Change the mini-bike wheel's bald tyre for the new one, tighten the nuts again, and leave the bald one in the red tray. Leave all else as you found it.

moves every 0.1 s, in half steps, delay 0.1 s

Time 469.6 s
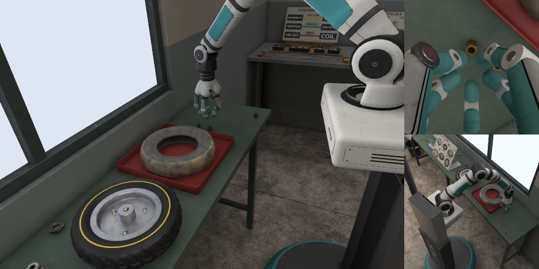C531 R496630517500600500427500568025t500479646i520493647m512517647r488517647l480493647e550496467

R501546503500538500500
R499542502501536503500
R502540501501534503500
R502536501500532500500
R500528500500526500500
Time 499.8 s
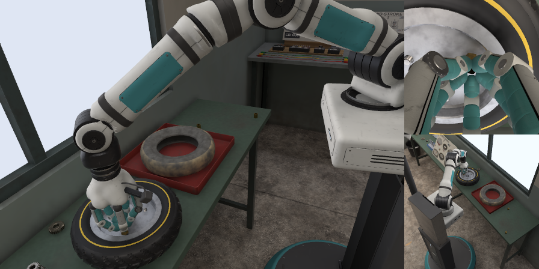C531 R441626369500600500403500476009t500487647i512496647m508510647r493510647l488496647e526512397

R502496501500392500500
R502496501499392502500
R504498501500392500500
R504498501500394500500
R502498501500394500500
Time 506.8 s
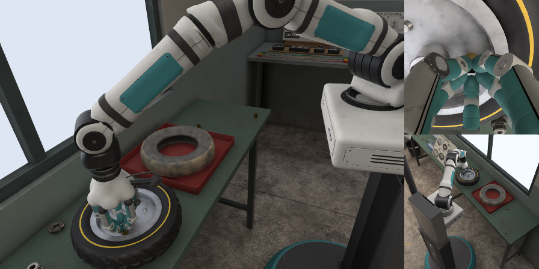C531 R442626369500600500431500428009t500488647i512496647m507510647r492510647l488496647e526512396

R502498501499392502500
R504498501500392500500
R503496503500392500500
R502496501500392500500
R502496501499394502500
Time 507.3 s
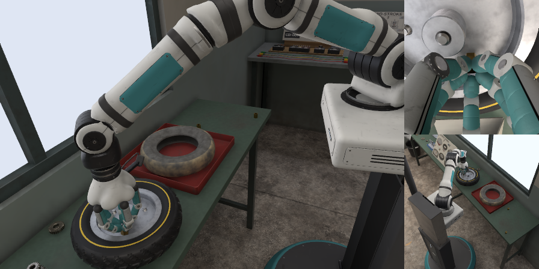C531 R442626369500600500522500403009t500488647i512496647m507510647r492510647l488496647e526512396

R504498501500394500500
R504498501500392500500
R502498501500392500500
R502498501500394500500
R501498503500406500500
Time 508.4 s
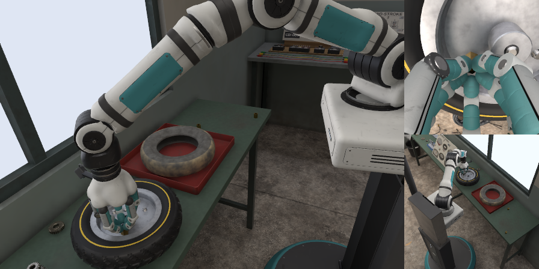C531 R442626369501600500600499509009t500488647i512496647m507510647r492510647l488496647e526512397

R502524501501514503500
R502518501501554503500t500500499r501500500
R503518499500590500500
R502518501498604499500l501500500
R504518501500608500500i499501499r500499500
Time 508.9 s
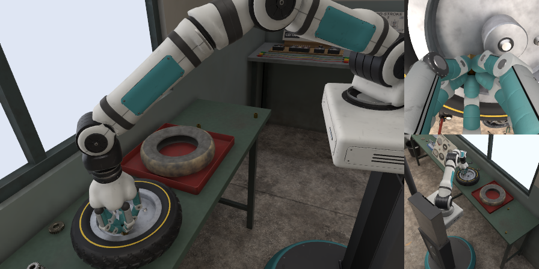C531 R441627369500600500596500474009t500487647i512496647m508510646r493510646l488496647e525513396

R504518501500610500500
R502518501500610500500t500501500m498501501
R502518501500608500500
R504518501500608500500t500502500i498502500
R504516501500610500500i498503499
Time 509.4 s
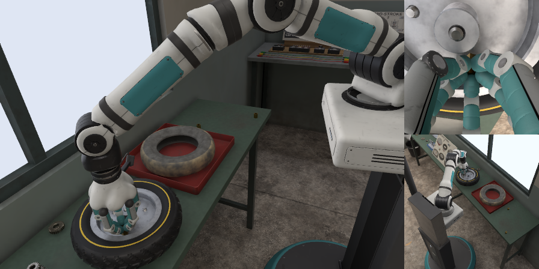C531 R441627369500600500531500405008t500487647i512495647m508509646r493509646l488495647e525514396

R503516503500610500500t500502499m498502501r500500501l501502499
R503518503500608500500t500502499m498503501
R504516501500608500500i498504499
R504516501500610500500t500503499r501501500
R504516501500610500500l502502499
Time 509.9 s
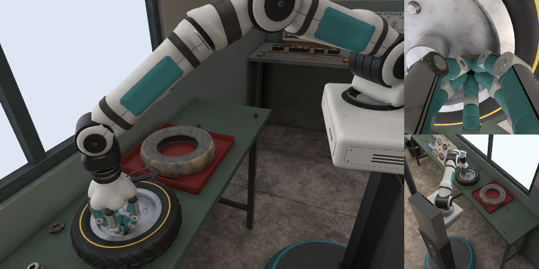C531 R441627369500600500438500422008t500487647i512495647m507509646r492509647l488495647e525514396

R504516501500608500500m498503502
R504516501500608500500i498504499
R504516501500610500500t500502499m499500500
R506516502500610500500i498502499m500498498
R504516501500608500500t500499500i498501499m500498498r500498499l502499500
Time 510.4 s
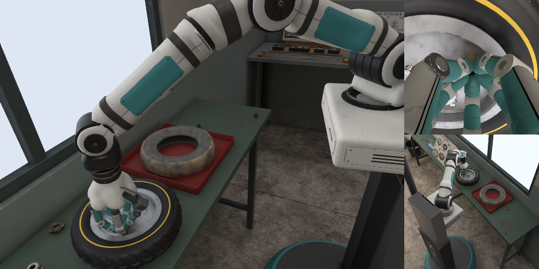C531 R441627369500600500401500510009t500490646i512498647m507512648r493511647l488498646e525513396

R504516501498608499500l502498500
R504516500498610499500i498500499m500498499r500498499l503497500
R504516500500610500500t500498501
R506516500500610500500
R506516500500610500500t500497502i499499500r497498501
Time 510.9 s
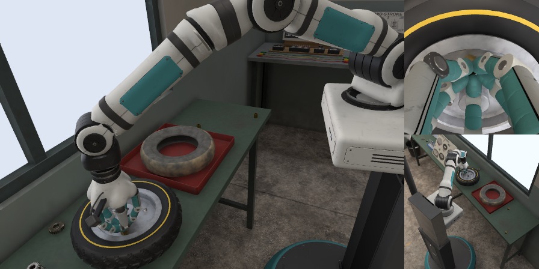C531 R441627370500600500454500589008t500490645i511498646m509511647r495511646l486502646e525514396

R504518500500608500500i500499500
R504516500500608500500r498498500l503493500
R504516501499610502500t500496502i500499500l504493500
R504516501499610502500
R504516501500606500500m497501500r497496499l503491501
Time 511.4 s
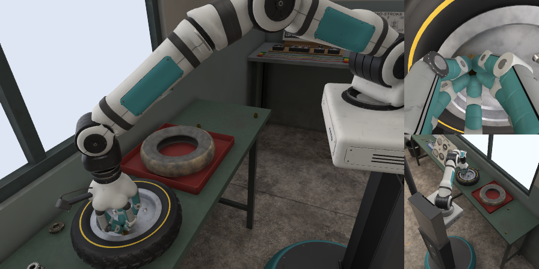C531 R441627369500600500549500587010t500487647i512495647m509509647r495513647l488501646e525513396

R504506501500574500500t500501500l502492501
R504492501500532500500r498496499l502492501
R504490501t500502499m496502500r499498499
Rm498501500l499500500
Rm500499500r501501500l498502500
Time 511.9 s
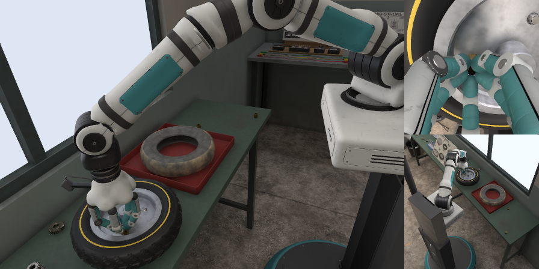C531 R441627369500600500586500551010t500485648i512496647m507510647r492509646l490493647e526512396

Rm501499500l498502500
R504496501t500501499i501500500m502500500r501501500l498501500
R504482501t500497499i504499500m503503500r498504500l495499500
R503464503t500493500i507498500m505506500r496506500l492498500
R507452516499494502500t500493500i507498500m505506500r496506500l492498500
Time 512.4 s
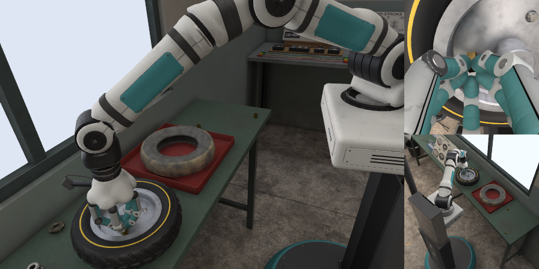C531 R442625369500600500586500551011t500486647i513496647m508511647r492511647l488496647e526511396

R512450535499484504500
R519460563499476508500i503499500
R526476587499470515500
R533488603498466521500
R534494605501466526500
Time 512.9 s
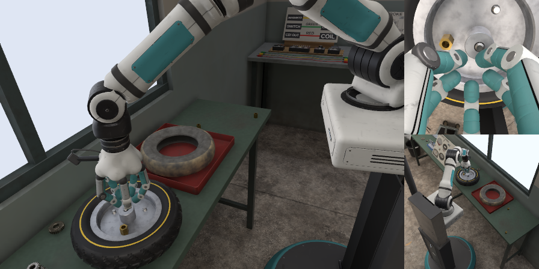C531 R445615381493600499577506564026t500479647i520494647m513517647r488517647l480494647e533498404

R534498605504466527500
R534498605507466526500
R534498605513468522500
R534500605516468519500
R532500605516468513500
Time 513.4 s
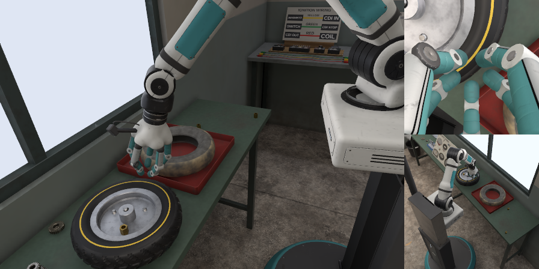C531 R453614410471596498550517585026t500479647i520494647m513517647r488517647l480494647e545483417

R532498607518468505500
R530498606520468499500
R531498604520470497500
R531498604520470497500
R532498607520468497500
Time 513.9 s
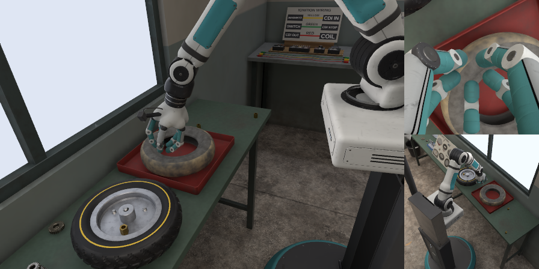C531 R460614435466594503525506597026t500479647i520494647m513517647r488517647l480494647e550480427

R532500607519468496500
R532498607519470495500
R532498605519470495500
R531498604520470493500
R530498606517468489500
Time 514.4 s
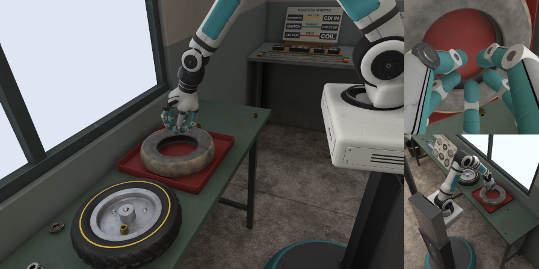C531 R469614466468594510493487599026t500479647i520494647m513517647r488517647l480494647e553479438

R530498606514468486500
R530498606510468480500
R530498606507468477500
R530498606501468475500
R528500605496468473500
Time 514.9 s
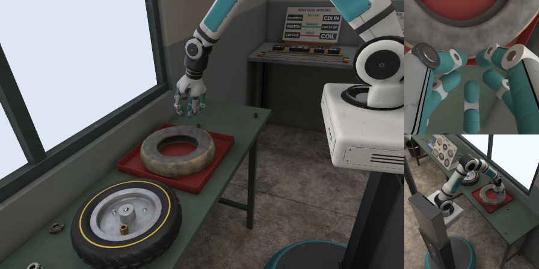C531 R477614494478597512462480590026t500479647i520494647m513517647r488517647l480494647e553483449

R527510603493468474500
R525524596492468477500
R521540574494470483500
R515554549494474489500
R508556524496478494500
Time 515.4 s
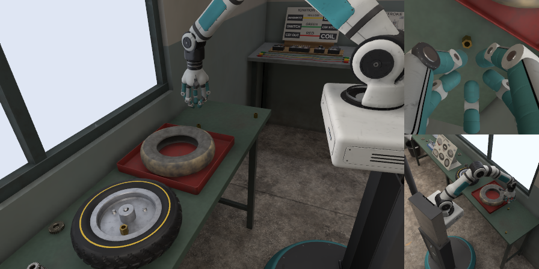C531 R484619519497600502434497575026t500479647i520494647m513517647r488517647l480494647e548496465

R503548508499484497500
R502528501
R503508499502496501500
hold
R501498498
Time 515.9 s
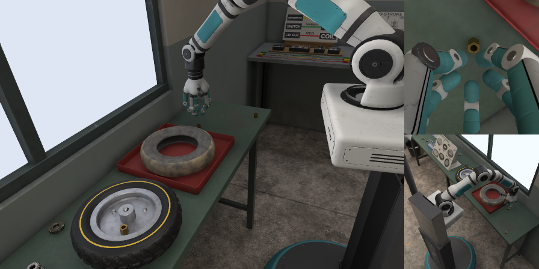C531 R485630523500600500425500566026t500479647i520494647m513517647r488517647l480494647e545504470

hold
R500516500500502500500
R499538497500504500500
R499552497
R499550497500502500500
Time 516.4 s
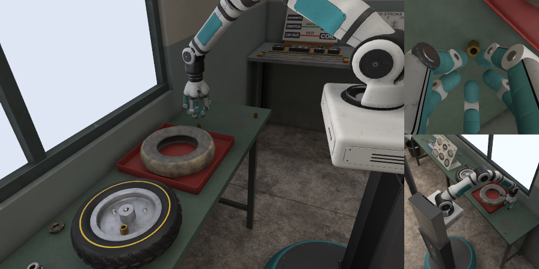C531 R484634523500600500426500567026t500479647i520494647m513517647r488517647l480494647e544507471

R500540500499504502500
R500528500
R501520498
R501516498502500501500
R501510498
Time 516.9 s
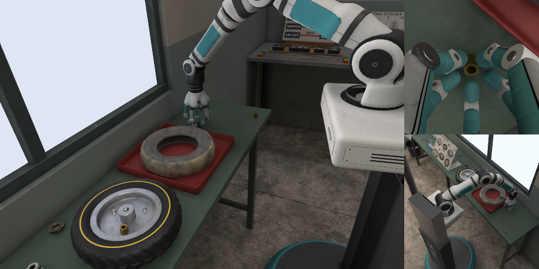C531 R484644523500600499427500568026t500479647i520494647m513517647r488517647l480494647e541513473

hold
hold
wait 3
R501498496
hold
hold
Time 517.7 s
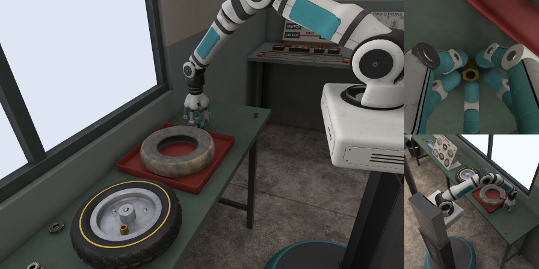C531 R484646522500600500427500568026t500479647i520494647m513517647r488517647l480494647e541514473

hold
Rt500503500i497501500m498498500r502498500l503501500
Rt500505500i495501500m496496500r503496500l505501500
Rt500505500
Rt500505500i495502500m496495500r503496500l505502500
Rt500505500i495502500m497495500r503495500l505502500
Rt500502498i498501498m498497498r502497498l503501498
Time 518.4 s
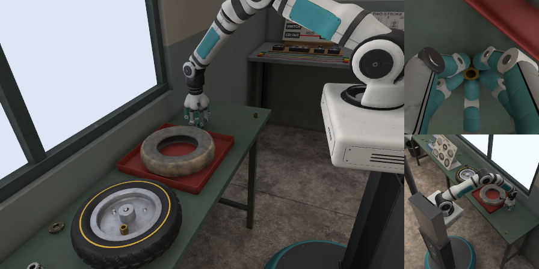C531 R484646522500600500427500568017t500484647i515495647m509513647r490514647l484495647e541514473

Rt500506496i492503495m495492494r505493494l508503494
Rt500510493i487504491m491488490r509488490l514504490
Rt500511494i486505491m490487490r509487491l515505491
Rt500507496i491503495m493492494r506492495l509504495
hold
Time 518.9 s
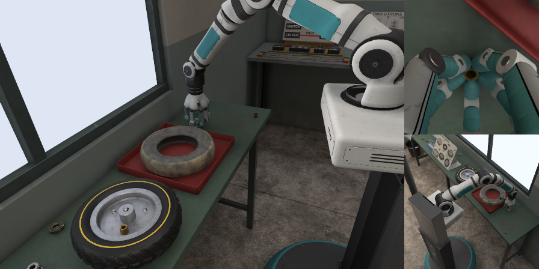C531 R484646522500600500427500568013t500485646i514495646m509511646r491512646l486495646e541514473

hold
R501486498
R501474498
R503458499500494500500
R503446499500486500500
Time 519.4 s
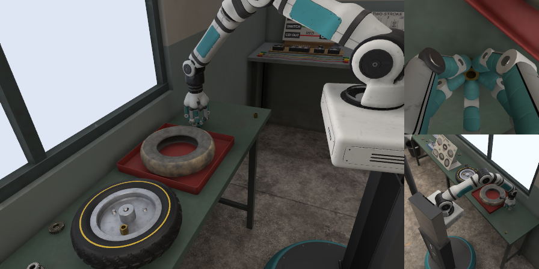C531 R484643522500600500427500568014t500485646i514495646m509512646r491512646l486495646e541512473

R498428493503468503500
R495416481508452507500
R489412462513442511500m492491494r507491494l510504495
R482418442518436514500t500508496i490503494m491490493r508490493l511504494
R475436422521434517500t500509495i488504493m490489491r509489492l513505492
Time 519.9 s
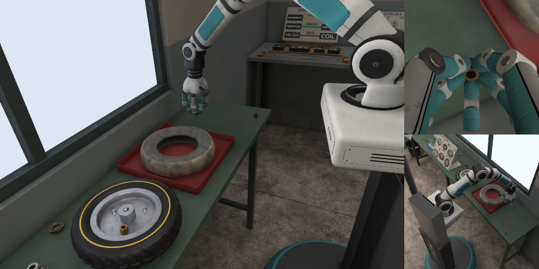C531 R482625518494600505409492541014t500485646i514495646m509512646r491512646l486495646e547497465

R470456407521434517500m490488491r509488492l514505492
R465478401522434515500
R464492398523434513500
R464498398521434508500l513505492
R464498398516436502500
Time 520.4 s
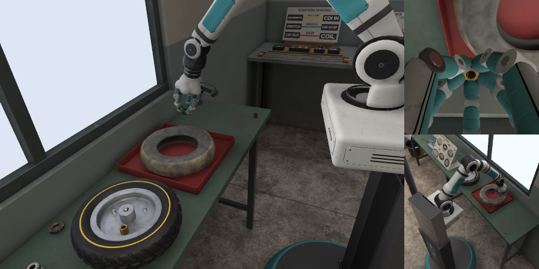C531 R473615494474595516405477477013t500485646i513495646m508512646r491512646l486495646e552483449

R464498398514436497500
R462498399514436497500
R464498400514436497500
R464498400515436495500
R464498400515436495500
